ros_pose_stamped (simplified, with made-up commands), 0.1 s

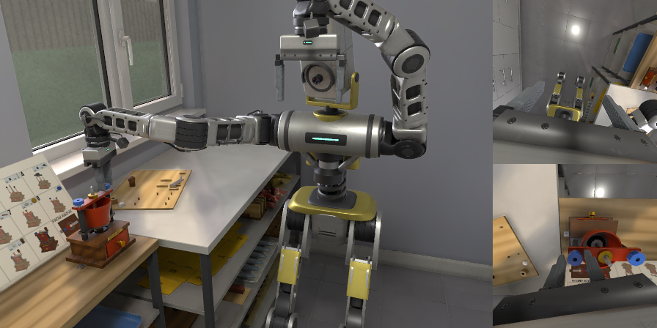R 355 -602 196, 0 0 -100, 97 26 0, 35. L 403 13 485, 0 0 -100, 0 -100 0, 110. Base. Camera 1202 189 624, -88 -35 -33, -36 93 -3
right_pose: {position: {x: 0.3546, y: -0.6017, z: 0.1960}, orientation: {x: -0.609, y: -0.793, z: 0.000, w: 0.000}}
right_gripper: {position: 0.0347}
left_pose: {position: {x: 0.4035, y: 0.0134, z: 0.4853}, orientation: {x: 1.000, y: 0.000, z: 0.000, w: 0.001}}
left_gripper: {position: 0.1100}
base: {forward: 0.0000, left: 0.0000, turn_left: 0.000}

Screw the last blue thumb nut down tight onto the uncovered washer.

right_pose: {position: {x: 0.3544, y: -0.6018, z: 0.1962}, orientation: {x: -0.563, y: -0.827, z: 0.000, w: 0.000}}
right_gripper: {position: 0.0397}
base: {forward: -0.0002, left: 0.0000, turn_left: 0.000}
